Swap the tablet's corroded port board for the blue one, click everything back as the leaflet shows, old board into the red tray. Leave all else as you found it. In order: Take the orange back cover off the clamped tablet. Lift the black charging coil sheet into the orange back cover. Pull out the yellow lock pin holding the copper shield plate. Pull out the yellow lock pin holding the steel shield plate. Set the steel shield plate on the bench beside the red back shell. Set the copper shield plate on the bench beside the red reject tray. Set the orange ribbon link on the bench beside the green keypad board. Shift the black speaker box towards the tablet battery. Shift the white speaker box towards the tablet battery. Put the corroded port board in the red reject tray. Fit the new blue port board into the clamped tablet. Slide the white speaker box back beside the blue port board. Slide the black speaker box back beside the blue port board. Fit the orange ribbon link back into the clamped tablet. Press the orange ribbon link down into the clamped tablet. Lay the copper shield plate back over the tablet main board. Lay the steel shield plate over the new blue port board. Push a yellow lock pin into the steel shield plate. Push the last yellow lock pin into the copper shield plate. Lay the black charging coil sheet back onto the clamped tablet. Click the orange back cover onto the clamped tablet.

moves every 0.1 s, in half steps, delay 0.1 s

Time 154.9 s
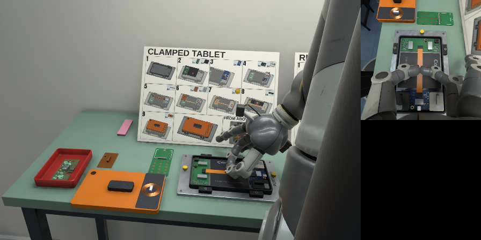C527 R534612401440580506512501599000t500487658i530610668m500507659r470610668e555480337

R500514500
R502518499t500502499i500501499m500497499r500501500
R503522501t500504499i500498501m500494497r500498502
R503526501t500505499i500493504m500492496r500493504
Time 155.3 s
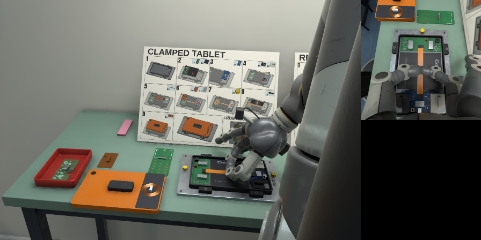C527 R534613401440580507512500599000t500488655i530610668m500507658r470612666e556480338

Ri500492505m500492496r500492505
Ri500492505m500492497
R505514502i500492504r500492505
R505504502t500505500i500493503
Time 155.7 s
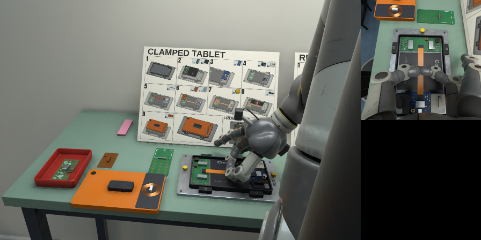C527 R534613401441580508512499599000t500488654i530602673m500506657r470612667e556480338

R503502503i500494503m500492497r500492505
R503504501t500506499m500491496r500492505
Rr500492505
R500506500r500492505
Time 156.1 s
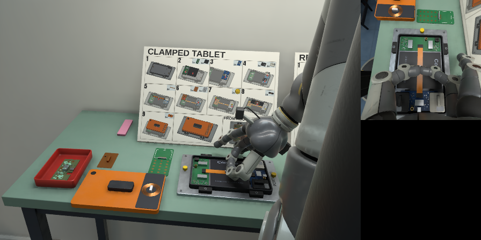C527 R534613401441580507512500599000t500488656i530595676m500506659r470609669e555480338

Rr500492505
Rr500492505
hold
Rt500502499i500494502m500496498
Rt500501500i500500499m500499500r500492505
R500502500t500500501i500507496r500495503
R500498500i500513494m500499499r500498501
R497498499t500500499i500513494m500499499r500500499
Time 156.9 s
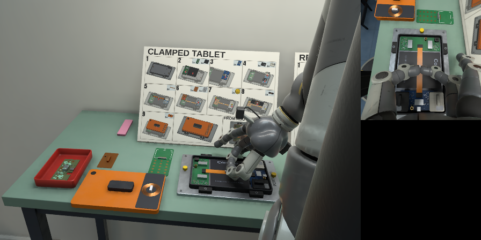C527 R535613401441580508512500599000t500487657i530597675m500507660r470607670e555480337

Rt500500499i500509495r500501499
R500500500i500506497r500502499
Rt500501500i500504498
hold
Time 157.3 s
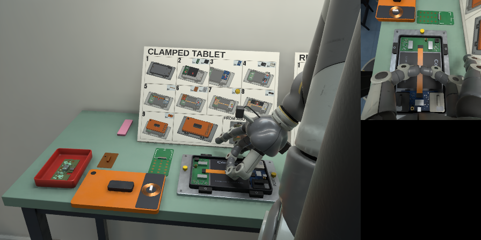C527 R534612401440580507512501599000t500486657i530609669m500507659r470609669e555480337

hold
R500500500499500492500i500501499m500499500r500502499
R500498500497500484500t500497500i500507495m500504500r500505497
R499496498498498477500t500494500i500513490m500509500r500510492
R499496498498498472500t500493500i500513490m500511500r500510492
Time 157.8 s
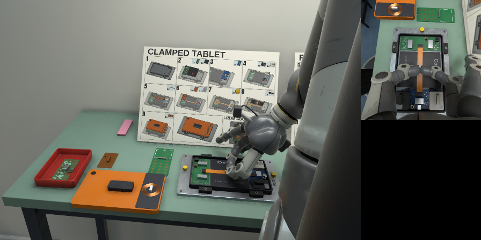C527 R535612401445583506512501599000t500486657i530612667m500508660r470612667e553479336

R497496499497498469500m500508501r500509493
R496498500496498467500r500506494
R498498501498498466500m500501500
R498498501499498468500t500500501r500502498
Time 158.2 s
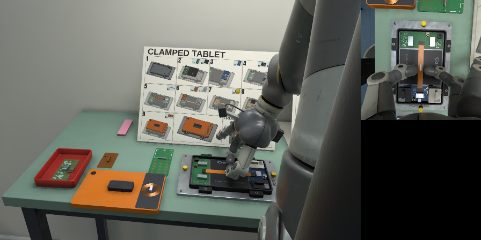C527 R535612401465594503511501599014t500480657i530624657m500518660r470623658e546477331

R496500500499498468500m500499500r500505496
R496502500499498468500
R496504502498498472500r500503497
R496504502498498477500
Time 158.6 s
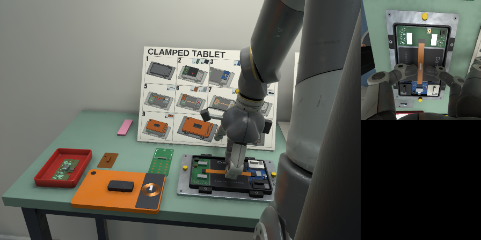C527 R535612401489599501510500600014t500480658i530624657m500518660r470624658e541475328

R498508501498500486500
R500510500499500494500
R502508499
hold
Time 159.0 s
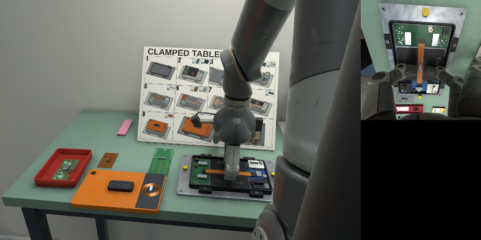C527 R535613401500600500510500600014t500480658i530624657m500517660r470624657e538476329

hold
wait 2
Rt500505500m500495500
R497500499
Rt500505500m500495500
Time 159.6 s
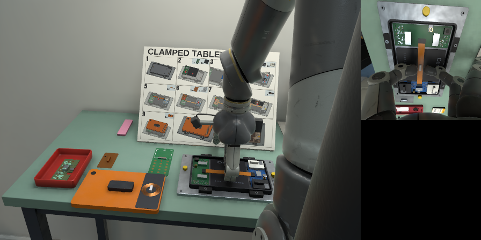C527 R535614401500600500509500600012t500481658i530624657m500516660r470624657e538476330

Rt500504500m500495500
Rt500504500m500495500
Rt500504500m500495500
Rt500505500
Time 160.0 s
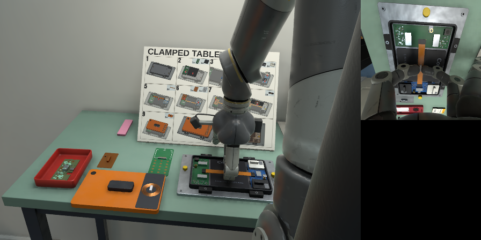C527 R534614401500600500509500600001t500486658i530624657m500510660r470624657e538476330

Rt500500499m500498499
Rt500501498i500498501m500495497r500497503
R500500500t500504496i500495505m500491494r500493506
R500498500t500505496i500492506m500489493r500493506
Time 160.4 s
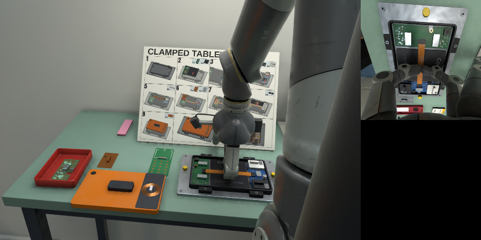C527 R534614401500600500509500600000t500488658i530623659m500509661r470624658e538476330

Ri500492506r500492506
Rt500506496i500492506r500492506
Ri500492505m500489493r500492506
Ri500492505r500492505
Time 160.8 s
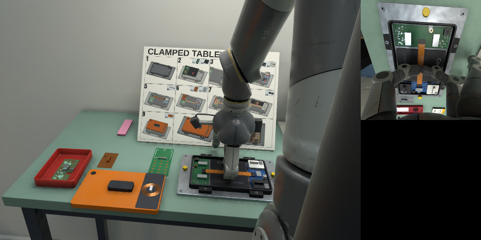C527 R534614401500600500509500600000t500488658i530614666m500509661r470614666e538476330

Ri500492505r500492505
Ri500492505r500492505
Ri500492505r500492505
Ri500492504r500493504
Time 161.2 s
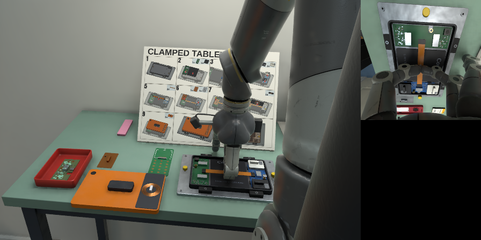C527 R534614401500600500509500600000t500488658i530604671m500509661r470604672e538476330

R502496499i500492504r500496502
hold
Rt500507496r500498500
hold
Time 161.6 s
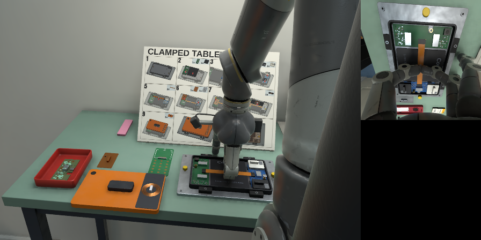C527 R534614401500600500509500600000t500488658i530596676m500509661r470598675e538476330

Rr500497501
Rt500505497m500491495
Rt500502499m500497498r500500501
Rt500499500m500501500r500501500
R500496500t500497500m500502500
Rt500491500i500512494m500509500r500512493
Rt500486500i500519489m500514499r500516490
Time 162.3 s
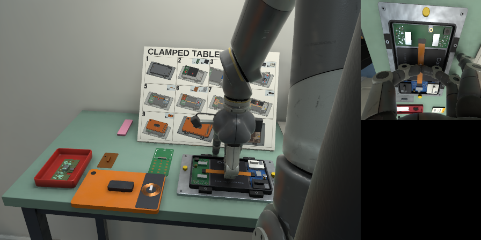C527 R534613401500600500509500600000t500487658i530595676m500510661r470597676e538476329

Rt500489500i500523486r500516490
Ri500516489r500516489
Ri500511491m500503500r500512491
Ri500505495r500509493
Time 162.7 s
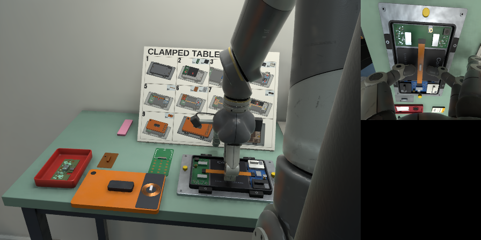C527 R534613401500600500509500600024t500475658i530619662m500522660r470615665e538476329

Ri500505496
hold
Rr500501499
Ri500505496
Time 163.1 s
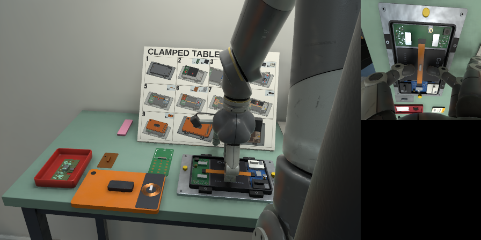C527 R534613401500600500509500600026t500474658i530621661m500523660r470624657e538476329

R500496500
R500484500i500502498
R496472500r500502498
R476468504499500498500
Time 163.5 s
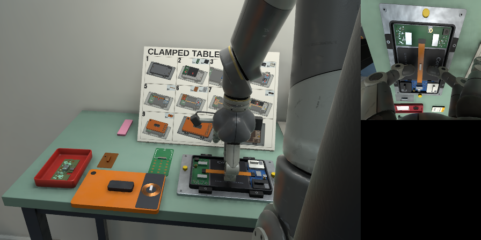C527 R534612401500600501509499600026t500474658i530625657m500523660r470623659e538476328

R450470512500500496500
R420482517499500494500
R399494519500502491500
R390500524500502489500
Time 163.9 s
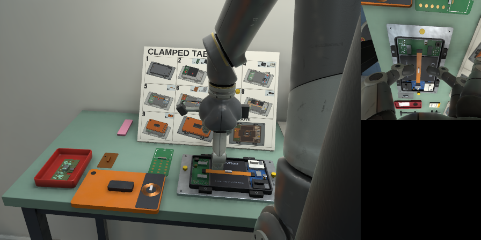C527 R524606403503600501510499600026t500474658i530625657m500523660r470623659e536475327

R387500523500500489500
R389500522500500491500
R389500522501500493500
R390502524502500490500
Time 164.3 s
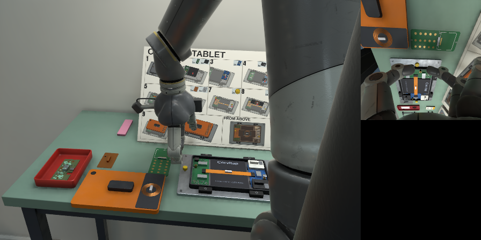C527 R500606408511599500511499599026t500474658i530625657m500523660r470623659e527479336

R390502524502500490500
R387500523501500493500
R389500522501500493500
R394502522502502490500
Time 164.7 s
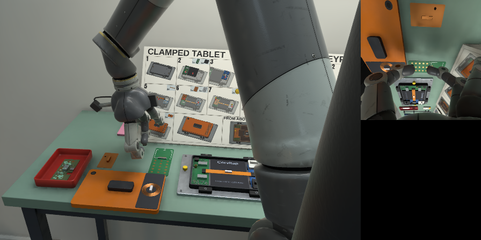C527 R475606413518598501511497599026t500474658i530625657m500523660r470623659e514486346

R402508520502502490500
R433524513
R467536509e477530526
R491526504
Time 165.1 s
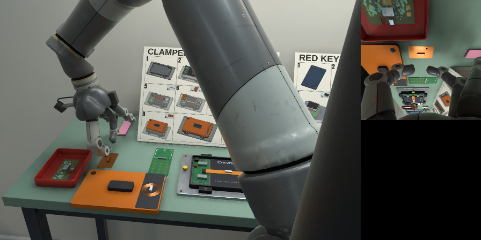C527 R455608417525597501512496599026t500474658i530625657m500523660r470623659e500497353

hold
hold
R500498500500500500500
hold
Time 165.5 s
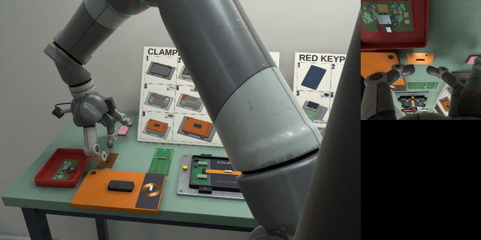C527 R453611418524597501512496599026t500474658i530625657m500523660r470623659e499499355

hold
hold
hold
hold
hold
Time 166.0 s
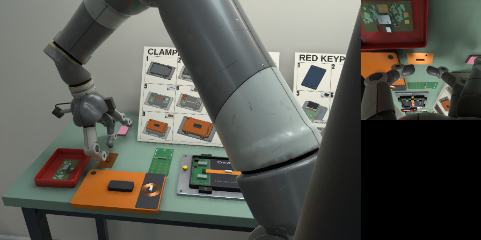C527 R453611418524597501512496599026t500474658i530625657m500523660r470623659e499499355

hold
R500502500
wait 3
R502512499500498500500
R500524500
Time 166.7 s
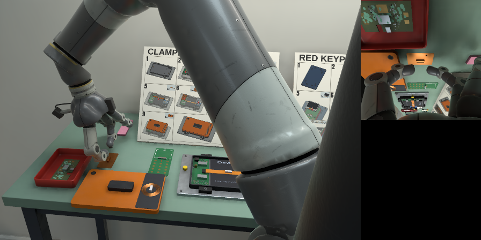C527 R453612418524597501512496599026t500474658i530625657m500523660r470623659e499499356

R500526500500498500500
R500520500
R502510499
R500504500
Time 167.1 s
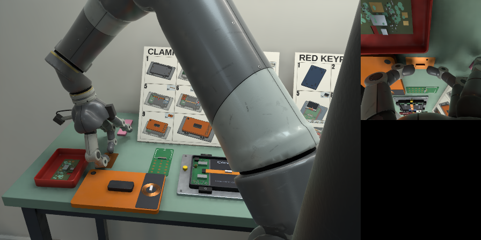C527 R453617418524597501511496599026t500474658i530625657m500523660r470623659e498501357

hold
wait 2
Rt500505499m500495500r500502498
hold
Rm500495500
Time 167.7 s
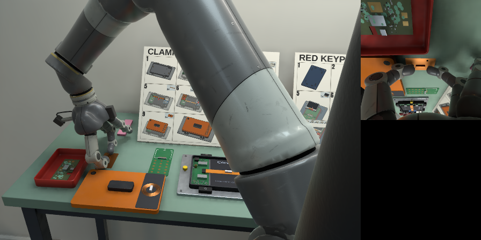C527 R453617418524597502511496599025t500475658i530625657m500523660r470623659e498501357

Rt500504500m500495500
Rm500495500
Rt500499500m500498499
Rt500502498i500495504m500494496r500500499
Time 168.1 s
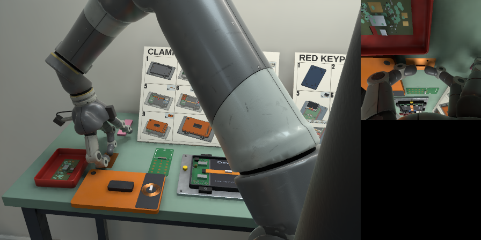C527 R453617418524597502511496599016t500479658i530625657m500518661r470622660e498501357

Rt500504496i500493506m500490494r500496503
Rt500506496i500493506m500489494r500493506
Rt500508496i500492506m500488494r500494505
R500490500i500492506r500495503
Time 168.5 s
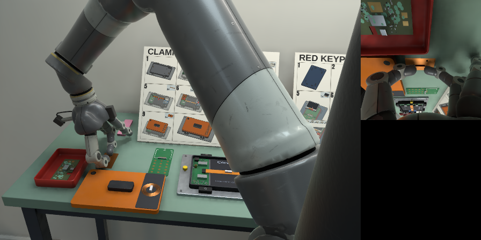C527 R453617418524597501511496599016t500478658i530619662m500517660r470615665e498501357

R500476500i500492506r500495503
R504458498i500492505r500497502
R510440498i500492505
R534444493i500492505
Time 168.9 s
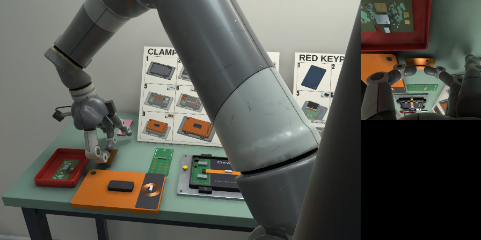C527 R454612418524597502511496599016t500478658i530610669m500517660r470605672e499499355

R573466482i500492504r500503498
R601488476
R609496475
R609498475i500495502
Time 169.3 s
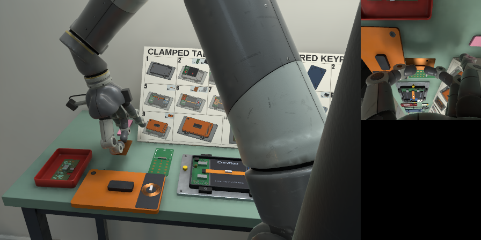C527 R468604415524597502510495599016t500478658i530600674m500517660r470605672e508489348

R607498474499498498500
R608500473
R609500475
R609500475
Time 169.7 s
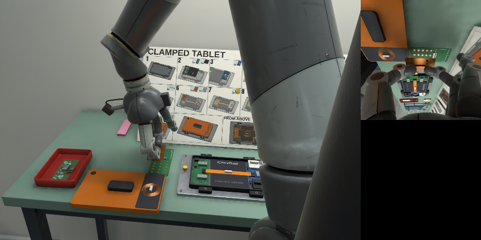C527 R492604409524597502509495599016t500478658i530595676m500517660r470605672e520481339

R607498475
R588506480
R555522486
R528526494
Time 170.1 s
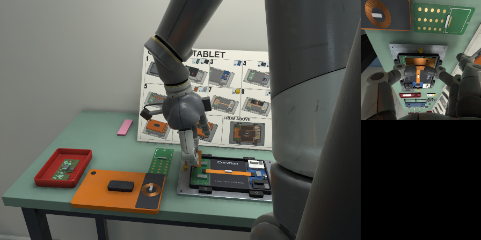C527 R514605403524597502509495599016t500478658i530595676m500517660r470605672e528477330

hold
hold
hold
R500500500
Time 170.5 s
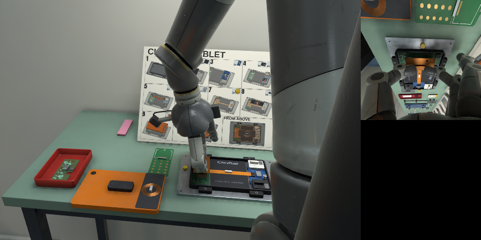C527 R518608402524597502510496599016t500478658i530595676m500517660r470605672e529477331

hold
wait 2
R498502501500498500500
R496502500
R496502500
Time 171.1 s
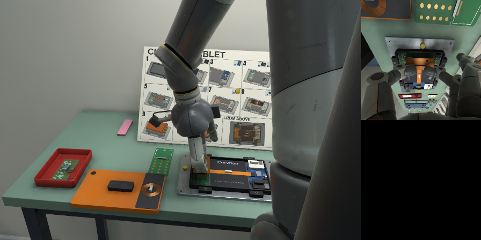C527 R518608403525597502509496600016t500478658i530595676m500517660r470605672e529477331

R498502501
R500508500
R500514500
R500516500
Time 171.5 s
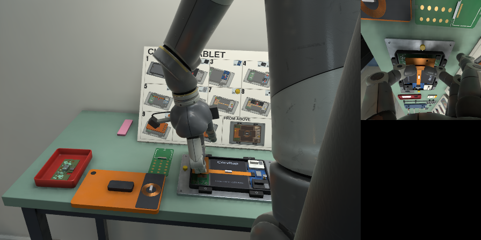C527 R517609403525597502509496600016t500478658i530595676m500517660r470605672e528477332

R500514500
R500514500
R500514500
R498520501
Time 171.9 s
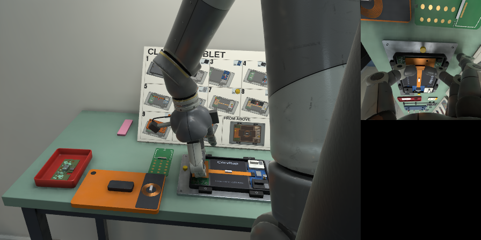C527 R517612403525597502509496600016t500478658i530595676m500518660r470605672e528478334

R498522501
hold
hold
R497504499
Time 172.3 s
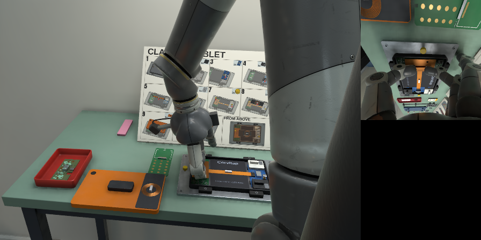C527 R517613403524597502509495600017t500478656i530595676m500518659r470605672e527478335

R497494499
R498494501
hold
R498496501
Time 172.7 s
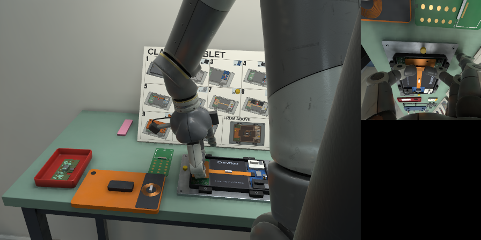C527 R517612403525597502509496600016t500478658i530595676m500518660r470605672e528478334

R500496500
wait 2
Rt500504498m500494497r500501499
Rt500500499m500499500r500501500
Rt500498500m500502500r500501500
Rt500497500m500503500
Rt500495500m500505500
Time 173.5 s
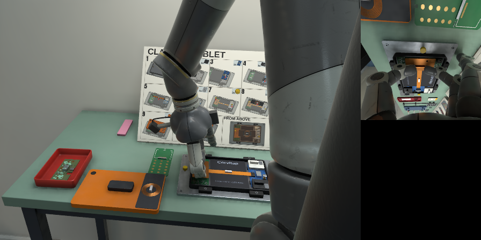C527 R517612403525597502509496600016t500478658i530595676m500517661r470605672e528478334

Rt500497500i500514493m500505500r500509494
Ri500520489r500512492
Ri500522486r500509493
Ri500515489r500511491
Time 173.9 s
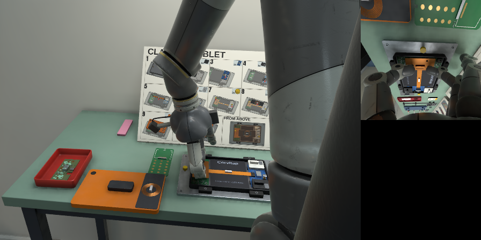C527 R517612403525597502509496600025t500474658i530606671m500523661r470611668e528478334

Ri500511491r500509492
Rr500509493
R500498500i500504496
R500492500i500502498r500503498
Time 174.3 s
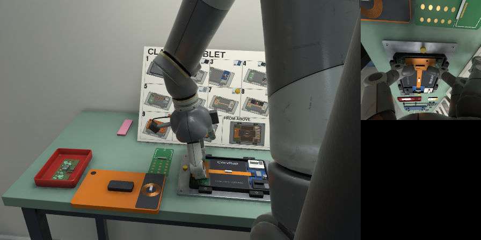C527 R517612403525597502509496600026t500474658i530622659m500523661r470622659e528478334

R500482500
R509476496
R528476489i500501500
R553482482
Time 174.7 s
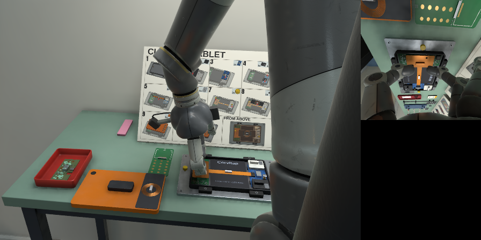C527 R518608402525597502509496600026t500474658i530624657m500523661r470624658e529477331

R577492476
R590498470500502500500
R593500469
R593500469
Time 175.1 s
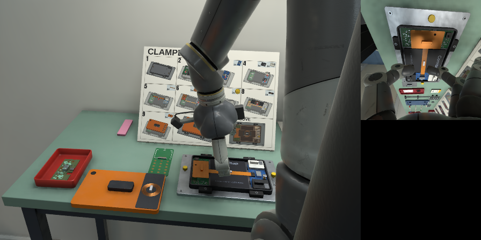C527 R533606397524597502509495599026t500474658i530625657m500523661r470623658e534474323

R593500469
R593500469
R593500469499502498500
R589502468
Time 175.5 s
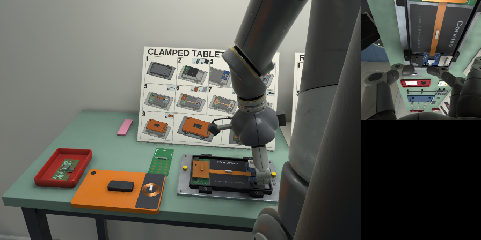C527 R554606390524597502509495599026t500474658i530625657m500523661r470623658e539473315

R586506472r500502498
R566518477500502500500
R538530487
R515528495
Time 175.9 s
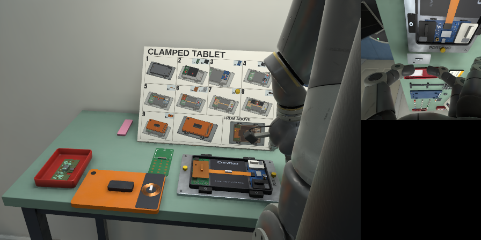C527 R572608384523597502510496599026t500474658i530625657m500523661r470623658e541473313

R502514499
hold
hold
hold
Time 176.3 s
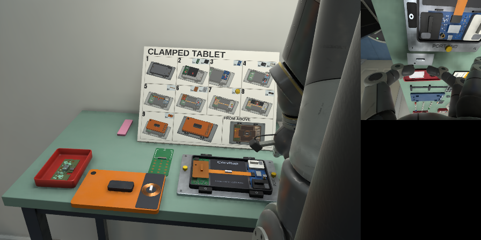C527 R574612383524597502511496599026t500474658i530625657m500523661r470623659e541473316

hold
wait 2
R503512501
R504524500499500498500
R503526501
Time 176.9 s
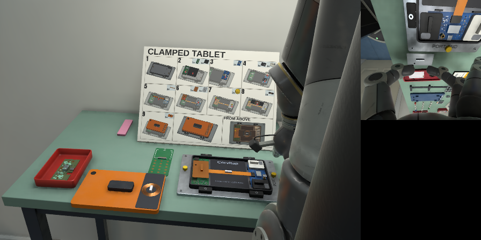C527 R574613383524597502511496599026t500474658i530625657m500523661r470623659e541473317

R500520500
R500510500
hold
R500500500
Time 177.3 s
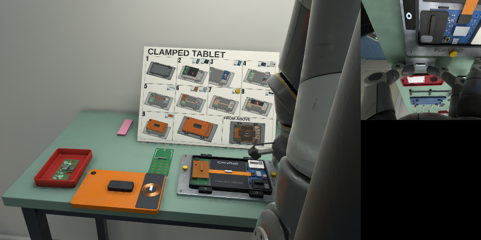C527 R574617383525597501511496599026t500474658i530625657m500523661r470623659e541474322

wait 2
Rt500504500m500495499r500502498
R501500497t500505500m500494499
Rt500505500
Rt500504500m500495500
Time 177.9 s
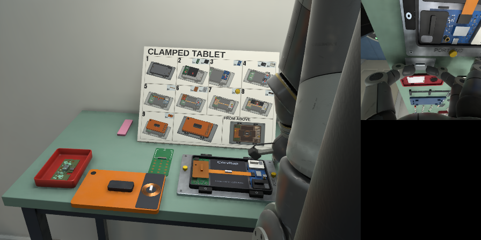C527 R574617383525597501511496599021t500476658i530625657m500520660r470622659e541474322

Rt500503500m500495500
Rt500499499m500498499
Rt500502497i500497503m500494496r500499500
Rt500505496i500493506m500490494r500496504
